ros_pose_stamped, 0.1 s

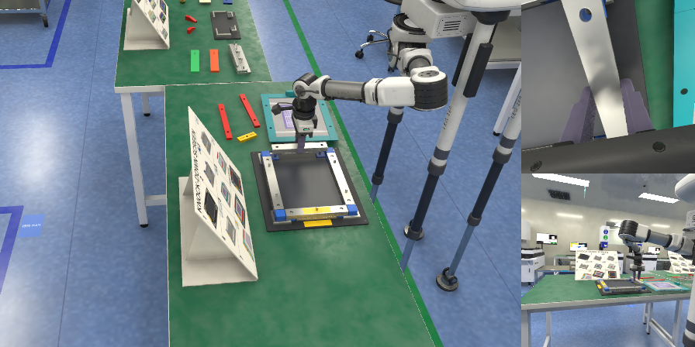R 606 76 855, 0 0 -100, -14 -99 0, 27. Base. Camera 1148 1335 1905, -24 -72 -65, -96 28 5
pose: {position: {x: 0.6064, y: 0.0760, z: 0.8545}, orientation: {x: 0.998, y: -0.068, z: 0.002, w: 0.001}}
gripper: {position: 0.0273}
base: {forward: 0.0000, left: 0.0000, turn_left: 0.000}

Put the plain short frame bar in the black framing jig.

pose: {position: {x: 0.6080, y: 0.0752, z: 0.8525}, orientation: {x: 0.998, y: -0.068, z: 0.000, w: 0.001}}
gripper: {position: 0.0143}
